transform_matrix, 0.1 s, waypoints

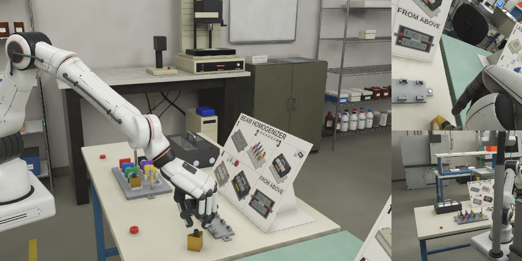R 426 -577 88, 1 0 -100, 64 -77 1, 8, tips 21 45 176, 22 88 178, 9 62 105, -14 58 94, -30 55 85. Camera -135 -1315 625, 58 76 -29, 80 -60 0
matrix: 0.766 0.642 0.007 0.426 0.642 -0.766 -0.005 -0.577 0.002 0.008 -1.000 0.088; gripper: 0.008; thumb: 0.021 0.045 0.176; index: 0.022 0.088 0.178; middle: 0.009 0.062 0.105; ring: -0.014 0.058 0.094; little: -0.030 0.055 0.085

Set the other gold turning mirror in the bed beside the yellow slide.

matrix: 0.766 0.643 0.007 0.426 0.643 -0.766 -0.005 -0.577 0.002 0.008 -1.000 0.082; gripper: 0.009; thumb: 0.022 0.046 0.176; middle: 0.009 0.062 0.103; ring: -0.014 0.057 0.093; little: -0.030 0.056 0.085
